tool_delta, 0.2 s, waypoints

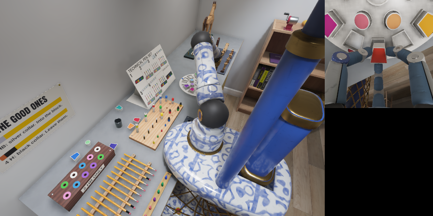R 335 769 987, -1 100 0, 100 1 -6, 27, tips 0 -22 146, 19 11 146, -19 10 146. Base. Camera 822, 1 70 71, 100 -2 0

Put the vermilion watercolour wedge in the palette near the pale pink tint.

R500499503500500500485t500506498i492495497m506496497 B500500500
